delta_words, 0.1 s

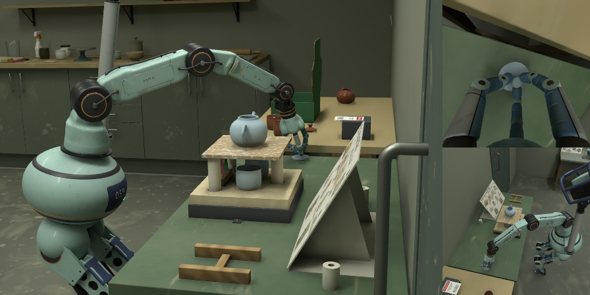R 278 566 2235, 28 94 18, 86 -17 -48, 15, tips 0 -14 147, 13 8 146, -14 10 146. Base. Camera 1362, -1 24 97, 100 3 0

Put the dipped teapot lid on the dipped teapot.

R right 1 up 20 tipaway 0 close 15t500510495i489493494m511492494 B500500500
